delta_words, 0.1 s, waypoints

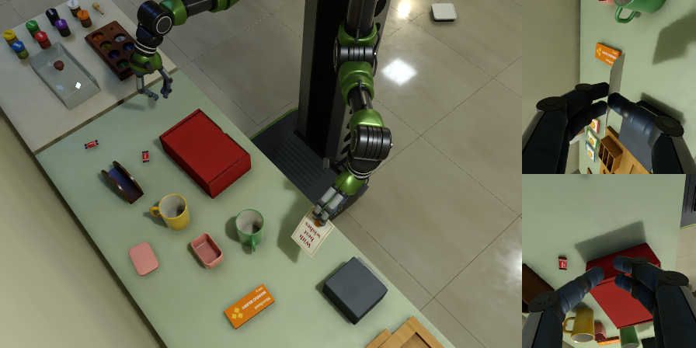R -334 1131 952, 16 97 -19, 88 -5 48, 10, tips 0 -14 145, 12 13 146, -12 13 147. L 121 1084 514, -57 63 -52, 47 77 42, 0, tips 0 7 144, 12 -7 146, -12 -7 146. Base. Camera 1283, -2 86 51, 100 3 0

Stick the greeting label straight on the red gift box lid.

R near 1 tipaway 0 open 1t500500500i500500500m500500500 L left 87 up 2 away 72 tipaway 2 cw 2 tipright 2t500496498i500504498m500502499 B500500500
